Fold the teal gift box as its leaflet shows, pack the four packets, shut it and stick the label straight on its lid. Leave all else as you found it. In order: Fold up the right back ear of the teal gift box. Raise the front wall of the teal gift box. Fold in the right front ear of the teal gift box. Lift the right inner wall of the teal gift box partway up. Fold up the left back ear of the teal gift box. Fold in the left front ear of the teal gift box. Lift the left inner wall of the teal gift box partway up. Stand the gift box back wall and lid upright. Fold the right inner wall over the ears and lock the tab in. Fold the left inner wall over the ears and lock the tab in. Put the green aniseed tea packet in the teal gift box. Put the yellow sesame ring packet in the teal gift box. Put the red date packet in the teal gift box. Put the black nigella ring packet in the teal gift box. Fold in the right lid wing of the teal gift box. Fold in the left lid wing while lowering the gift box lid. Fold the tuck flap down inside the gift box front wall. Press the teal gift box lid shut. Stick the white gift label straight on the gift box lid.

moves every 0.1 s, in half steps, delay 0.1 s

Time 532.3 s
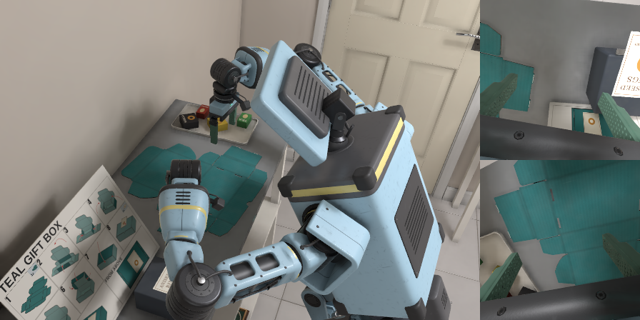C540 R501740570500600499456499410110e563696615 L480752473499600500455500411110e490711397

hold
hold
hold
L502508529501504503490
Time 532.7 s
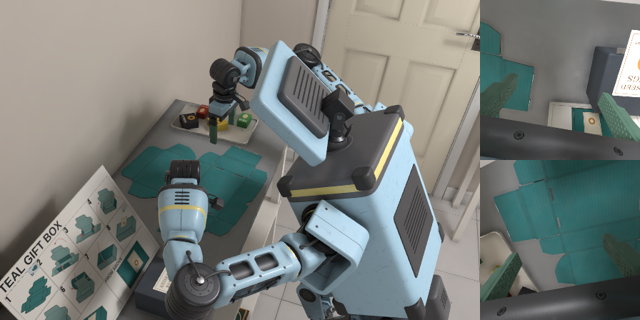C540 R500740570500600499456499410110e563696615 L479752473499600500455500411110e490711397

R503502497500502500460 L502518558503508503500
R527514490500510500460 L502526582505510504500
R551526480499520502460 L503528594506512507500
R571536469501528503460 L506530597506512507500e468492580
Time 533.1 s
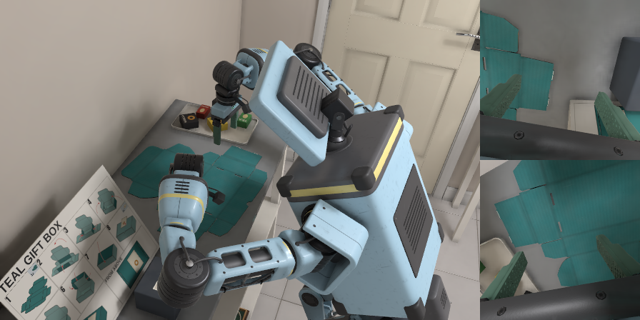C540 R504742569500600500451499413087e564696616 L479756486496600503449500414100e484710406

R586542462501534503460 L505530595506512507500
R588544461499534502460e534498522 L503528594506512507500
R586542462499532502460 L505528595506514507500
R586540462500532500463 L504528597506514507500
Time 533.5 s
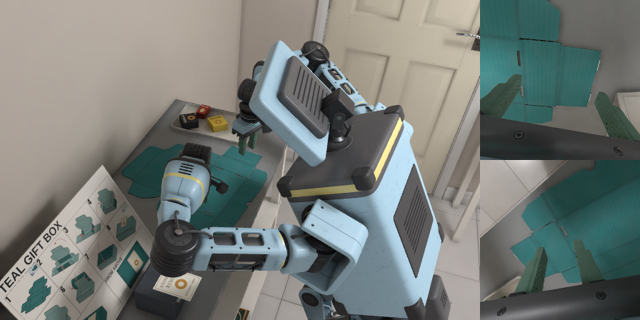C540 R522751561498600500431499428030e571697621 L480763508492599507441501419100e478709425

R580540464500532500500 L504528597506512507500
R559544463498528499500e494500495 L504530597506512507500
R534548459497522497500 L502530596506512507500
R509556451497518492500 L502526582506510505500
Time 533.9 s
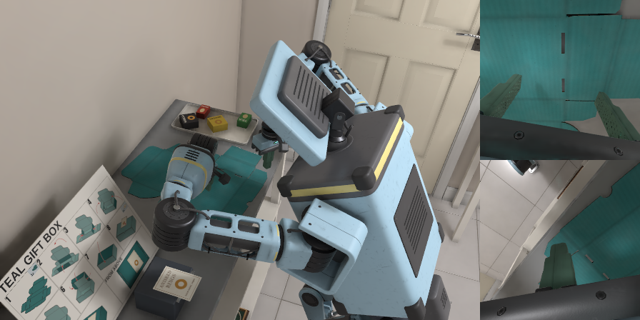C540 R538761553498600501417499445000e573697622 L481769529488599511434500425100e475712444

R494564447494514489500 L503522565505508504500e506506553
R490562460493508490500 L500522539503506503500
R496558480494504493500 L501528518503504503500
R499550493496502494500e485526495 L502530505
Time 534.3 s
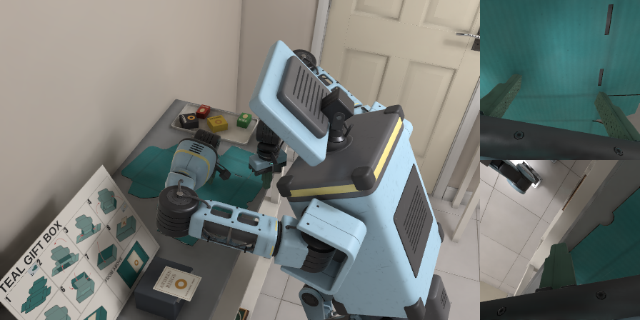C540 R537774544505600497412503452000e562703617 L481775541485598514430500429100e476715457

R500540500e492518498 L500530500
R499522502 L499528497
R499512502498500499500 L499538497
R499512502499500497500 L499540497
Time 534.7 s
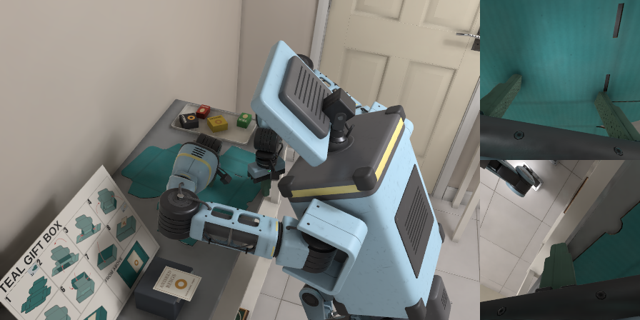C540 R537780543506600496412504453000e560707616 L481777542484597516429500429100e476717458

hold
hold
R490506507498500495500 L499538497
R483502512 L499536497
R480502515499500497500 L499534497
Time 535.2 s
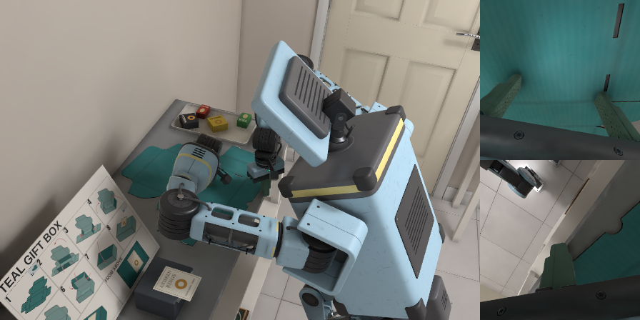C540 R537780543508600496412505453000e560707616 L481777542483597516429500429100e476717458

R487500509
hold
R495498502501500503500
R497496503504500511500
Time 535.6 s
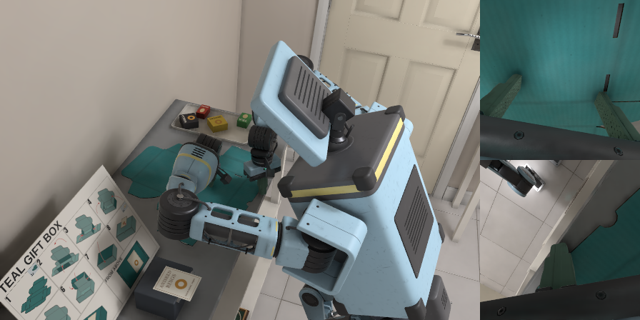C540 R535780545509599495412506453000e560708617 L481777542484597516429500429100e476717458

R497492503509500519500
R495488502512500521500
R492484503511500520500
R489474506510500518500
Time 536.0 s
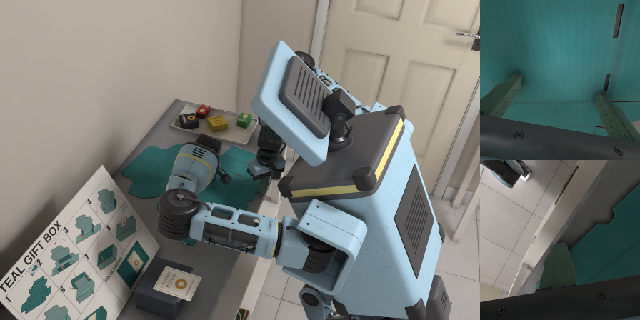C540 R535777545495600502412497453000e560704616 L481777542484597516429500429100e476717458

R485464509506500516500
R475460515499500513500e525476512
R466464526490500508500e541492530
R456474533483500508500e548508540
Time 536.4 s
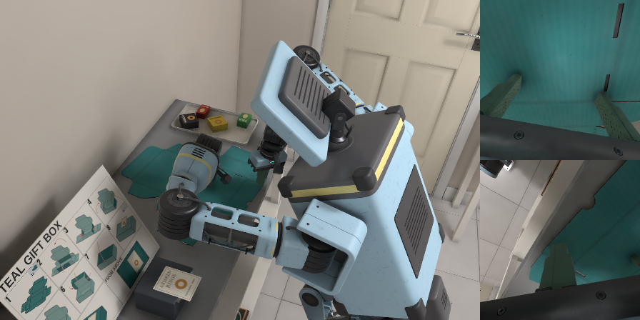C540 R531769547484599504413487453000e563699616 L481777542484597516429500429100e476717458

R453486536483500508500
R451498535485500509500
R450510532486500507500
R451526530491500505500
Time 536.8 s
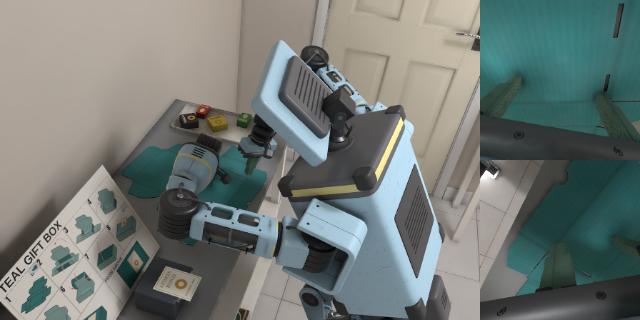C540 R521767554478597491414476455000e572702624 L481777542484597516429500429100e476717458

R453536525
R467534518500500500500
R486524511502500496500
R513500510503500493500
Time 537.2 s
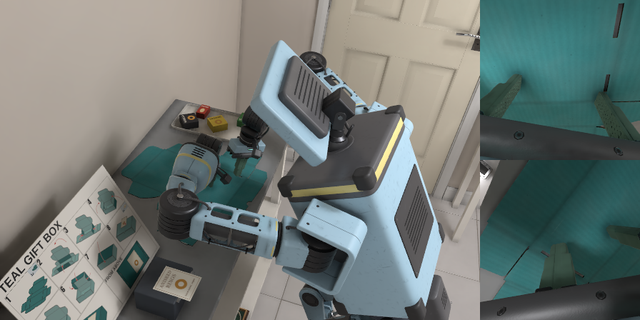C540 R513773559477597489414475456000e572709626 L481777542484597516429500429100e476717458

R539478511506498487500e516472503
R566458519509498480500
R581448524511498476500
R574460521510498478500
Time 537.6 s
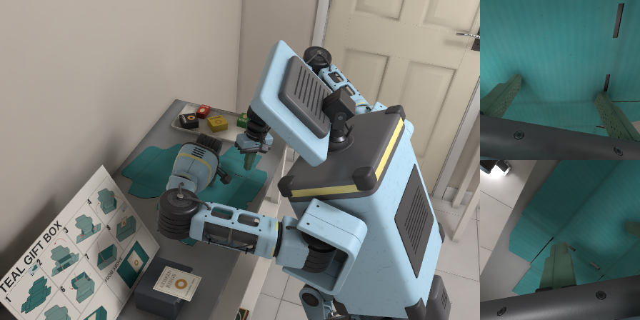C540 R524767562488599494412487454000e575704627 L481777542484597516429500429100e476717458

R560482514508500482500
R549514509506500487500
R540538505
R530546501500500496500e507514508
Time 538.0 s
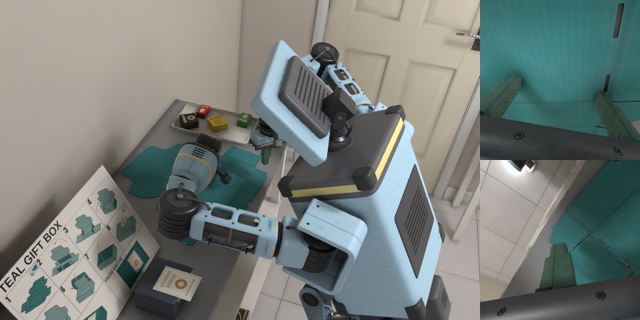C540 R537765565499600500412499453000e581701628 L481777542484597516429500429100e476717458

R517540501
R491522511
R467506520
R448496527499500502500
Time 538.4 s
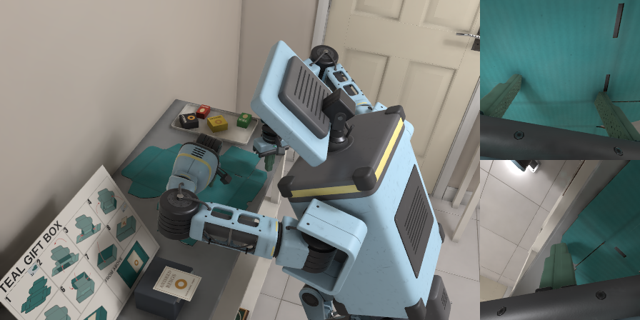C540 R539772566500600500412500453000e582704630 L481777542484597516429500429100e476717458

R436492528497500501500
R434490520495500502500
R435486508491500505500e484500492
R439486489486500507500e484498492
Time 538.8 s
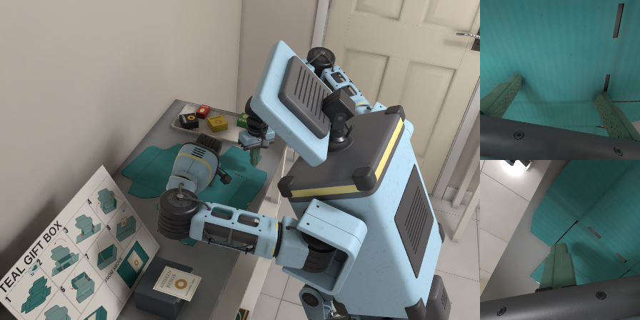C540 R526770571499600497412497453000e579706629 L481777542484597516429500429100e476717458

R445488472482500510500
R457496454482500511500
R470504440482500511500
R492514437485500509500
